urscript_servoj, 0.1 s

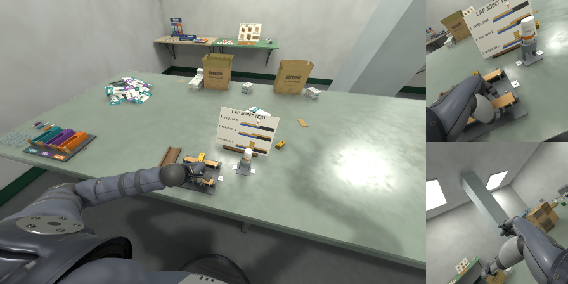R joints 96 47 -37 116 21 -90 114, 540 -278 716, 94 33 -2, 31 -88 37, 93, tips 15 -12 123, 19 106 124, 4 86 124, -13 93 123, -28 99 105. L joints 22 53 -51 132 19 -71 75, 427 158 45, 3 -24 -97, -100 -8 -1, 11, tips 15 -28 124, 16 -63 126, 7 -45 63, -10 -43 56, -22 -42 51. Torso joints 696. Base. Head 17 45. Camera 128 24 610, 67 21 -71, 30 -95 0
servoj([1.6744, 0.8266, -0.6503, 2.0214, 0.3639, -1.5775, 1.9882]) # right
rq_move(9) # right
set_thumb([0.015, -0.012, 0.123]) # right
set_index([0.019, 0.106, 0.124]) # right
set_middle([0.004, 0.086, 0.124]) # right
set_ring([-0.013, 0.093, 0.123]) # right
set_little([-0.028, 0.099, 0.105]) # right
servoj([0.3872, 0.9294, -0.8982, 2.3037, 0.3252, -1.2402, 1.3141]) # left
rq_move(227) # left
set_thumb([0.015, -0.028, 0.124]) # left
set_index([0.016, -0.063, 0.126]) # left
set_middle([0.007, -0.045, 0.063]) # left
set_ring([-0.010, -0.043, 0.056]) # left
set_little([-0.022, -0.042, 0.051]) # left
set_torso([0.696])
set_base([0.000, 0.000, 0.0000])
set_head([0.3035, 0.7883])

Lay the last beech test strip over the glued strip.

rq_move(65) # right
set_index([0.016, 0.106, 0.124]) # right
set_middle([0.006, 0.044, 0.077]) # right
set_ring([-0.011, 0.039, 0.073]) # right
set_little([-0.021, 0.036, 0.076]) # right
rq_move(255) # left
set_thumb([0.016, -0.043, 0.119]) # left
set_index([0.018, -0.049, 0.121]) # left
set_middle([0.007, -0.044, 0.064]) # left
set_ring([-0.010, -0.042, 0.056]) # left
set_little([-0.021, -0.041, 0.052]) # left
set_base([0.000, 0.000, 0.0001])
set_head([0.3021, 0.7875])
